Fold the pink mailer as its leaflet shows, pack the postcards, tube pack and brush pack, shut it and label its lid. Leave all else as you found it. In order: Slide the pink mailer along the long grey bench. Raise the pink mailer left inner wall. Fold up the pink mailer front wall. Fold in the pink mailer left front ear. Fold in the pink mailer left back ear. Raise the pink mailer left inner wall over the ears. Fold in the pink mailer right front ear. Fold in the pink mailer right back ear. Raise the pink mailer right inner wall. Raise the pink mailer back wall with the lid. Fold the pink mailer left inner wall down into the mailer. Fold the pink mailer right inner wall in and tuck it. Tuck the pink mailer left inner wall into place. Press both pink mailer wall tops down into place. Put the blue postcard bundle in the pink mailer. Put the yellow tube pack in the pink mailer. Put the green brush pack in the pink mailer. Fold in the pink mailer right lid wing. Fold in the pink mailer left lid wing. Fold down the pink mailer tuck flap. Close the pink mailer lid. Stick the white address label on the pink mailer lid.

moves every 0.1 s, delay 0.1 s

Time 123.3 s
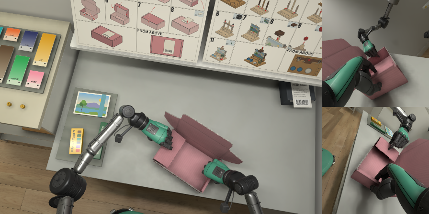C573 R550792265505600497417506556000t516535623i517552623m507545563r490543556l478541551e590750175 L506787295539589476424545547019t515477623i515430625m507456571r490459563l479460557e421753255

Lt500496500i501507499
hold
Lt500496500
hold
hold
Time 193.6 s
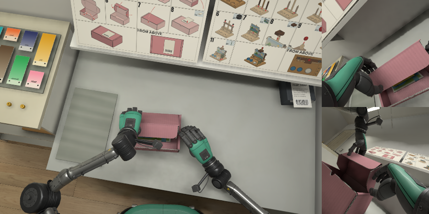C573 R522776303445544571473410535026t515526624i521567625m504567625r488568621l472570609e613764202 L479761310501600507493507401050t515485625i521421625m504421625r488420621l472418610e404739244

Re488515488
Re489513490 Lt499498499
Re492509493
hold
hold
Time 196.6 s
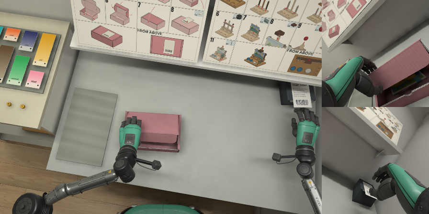C573 R634766320512568573513426566026t515527624i521567625m504567625r488568621l472570609e631728189 L479767305502595532493532406050t515486624i521421625m504421625r488420621l472418610e397744235

R529501509498506499500e497515507 Lt500497501
R528502510498505500500 Li500501500
R525502509498504500500
R515500506 Li500501501
Lt500497499i500500501
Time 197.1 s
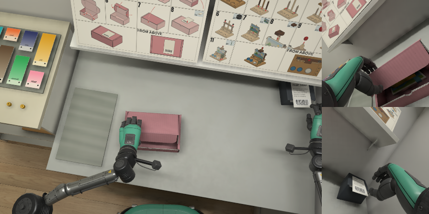C573 R649766325519570569519429568026t515527624i521567625m504567625r488568621l472570609e630732193 L479767305502595532493532405049t515485625i521422625m504421625r488420621l472418610e397744235

hold
hold
hold
R498504501502500499500 L499506499503500500500m500499500
R498510501505500498500 L498511496506500500500i499501500
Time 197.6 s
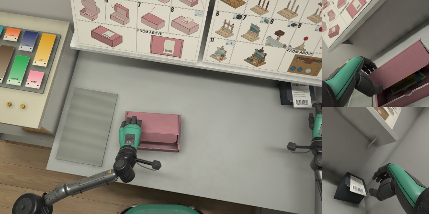C573 R650766325519570568519429568026t515527624i521567625m504567625r488568621l472570609e630733194 L479767305502595532492532406049t515485624i521421626m504421625r488420621l472418610e397744235

R498517500509500498500 L498517493510499499500
R500518500511500497500 L498519492513499499500t499498500m500501500
R500519499511500497500 L499519491512500499500
R501516500509500497500 L498516492510500500500
R501518499508501498500 L499513493504500500500
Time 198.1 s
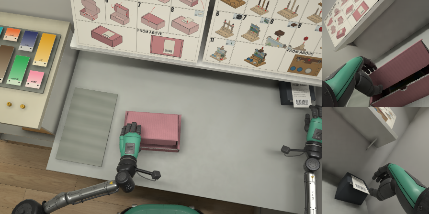C573 R650773326522559578515419556026t515527624i521567625m504567625r488568621l472570609e618760193 L479774302504588548493548412051t515486624i521421626m504420625r488420621l472418610e394748228

R500520500510500498500 L499507495493500500500m500502500
R497523502510500497500 L499502496484500501500i500501500m500501500r500501500l500499500
R495521508510500497500 L499500496480500501500t501494499i500503499m500503499r500505500l500505500e504490514
R497515513507500498500 L500502495479500501500t501493499i500505499m500504499e505490514
R499509517504500499500 L500503494479500501500i500504499m500503499
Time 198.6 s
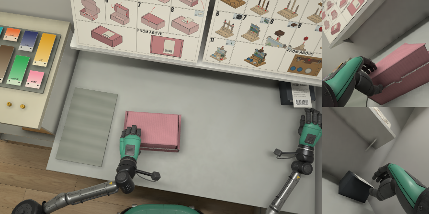C573 R650782327524544587512410542026t515527624i521567625m504567625r488568621l472570609e586781210 L478777299503593535493536407049t515483624i521420626m504419626r488422621l472419610e394747229

R500502517 L500505494479500501500i500502500
R500502513 L500508495479500501500t500505501i500499501m500502501r499496500l500496500
R500501509 L501509497482501501500m500501501
L501509498488501501500
L500509498494500501500t500502500m500501500
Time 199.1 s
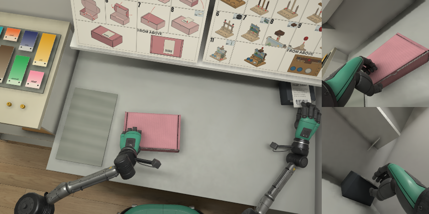C573 R649785335524540588511409539026t515527624i521567625m504567625r488568621l472570609e584778220 L478780295500600501492501400047t515483624i521421626m504421626r487422621l472420610e398745235

Li501501500
hold
L499506499498500500500
Li501503500
hold
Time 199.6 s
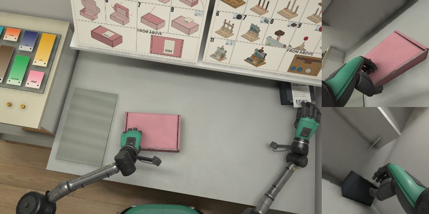C573 R649785335524541588511409539026t515527624i521567625m504567625r488568621l472570609e584777220 L478781295500600496492496400049t515485624i521420626m504421626r487421621l472419610e399746236

hold
Lm500499500
R501500501 Li500503500
Li500504499
hold
R500500500 Lm500499500
Li500504500m500499500
Rt500502500i500498500m500498500r500499500l500498500 Li500504500
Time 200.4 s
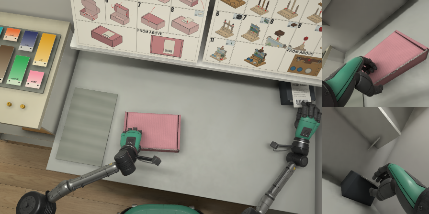C573 R650785335524541588511409539026t515527624i521567625m504567625r488568621l472570609e584777221 L478781295500600496492496400049t515485624i521420625m504422625r487421621l472419610e399746236

Rt500505500i500495500m500495500r500495500l500495500
Rt500505500i500495500l500495500 Li500505500
Rt500505500i500495500m500495500r500495500l500495500 Li500505501
Rt500505500i500495500m500495500r500495500l500495500
Rt500505500i500495500m500495500r500495500l500495500 Li500505501
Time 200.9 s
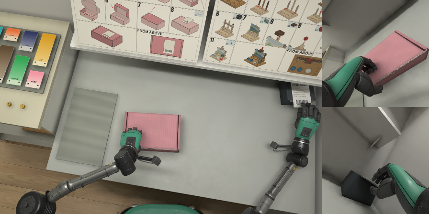C573 R650785335524541588511409539014t515532625i521561626m504561625r488562621l472563609e584777220 L478781295500600496492496400049t515485624i521420625m504421625r487421621l472419610e399746236

Rt500505500i500494500m500495500r500495500l500495500 Li500505500
Rt500505500i500494500m500495500r500495500l500495500
Rt500505500i500497500m500499500r500495500l500495500 Li500505500
Rt500505500i499500500r500495500l500495500
Rt500502499i499496499m500498499r500493500l500494500
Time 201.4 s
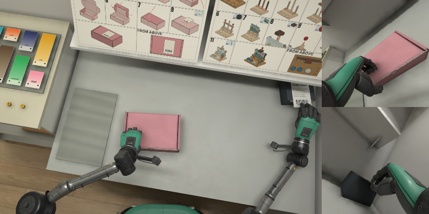C573 R650785335524540588511409539001t515540625i522556626m504556626r488554622l472555609e584777220 L478781295500600496492496400049t515485624i521421626m504421625r487421621l472419610e399746236

Rt501506498i499493498m500496499r500495500e505501495 Li500506499
Rr500498499e512501490
Rt501508497i500494498m500497499r501497499l501498500e517500486
Rt501510497i500494498e518498487
Rt501510496i500493498m501497499r500498499e517496488 L500505498
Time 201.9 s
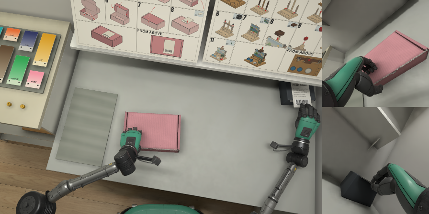C573 R650785335525540588510408539000t515541624i521554626m504554625r487552622l472550609e588778217 L478781295500600496492496400049t515485624i521421625m504421625r487421621l472419610e399746236

Rt501512496r500497499e516495489 Lm500501500
Re516495490
Re515495491
Re515494492 Li499504500
Re514493493 Lm500501501
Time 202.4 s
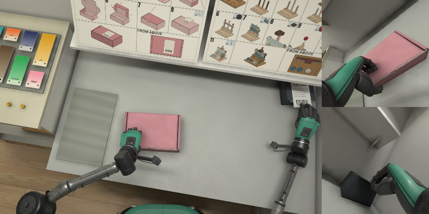C573 R650785335525540588510408539000t515541624i522554626m504554625r487551622l473549609e596775212 L478781295500600496492496400048t515485624i521422625m504421625r487421621l472419610e399746236

Re514492494
Ri499493497r501496498e514491495
Re514490495 Li500502501
Re514490496 Li501500501
Re514489496 Li501499501
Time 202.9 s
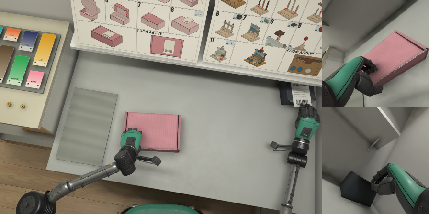C573 R650785335525540588510408539000t515541624i521554626m504554625r487551622l473549609e603771209 L478781295500600496492496400047t515485624i520425626m504421625r487421621l472419610e399746236

Re514488497 Li501498500
R500501501e514487498 Li501497500
Re515486498 Li501496500
Re515484499 Lm500501500
R500499500e512486499 L500499499t500495500i500503500m500506500r500505500l500503500
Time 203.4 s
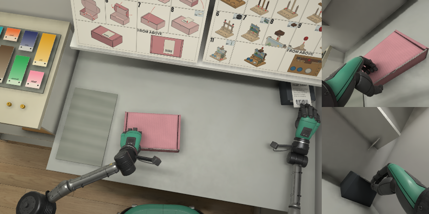C573 R650785335525540588511408539000t515541624i521553626m504554625r487551622l473549609e610765208 L478781295500600496492496400047t515485624i521425625m504421625r487421621l472419610e399746236

R500494500e508491497 L500486499m500505500
R500489498 L499472502500503500500t500495500m500505500r500505500l500503500
R500484494 L496464507501511500500t500496500i500502500m500501500l500503500
R500481490 L491468513501519499500t500499500i500501500m500501500l500500499
R500480488 L488479519501526499500l500502500
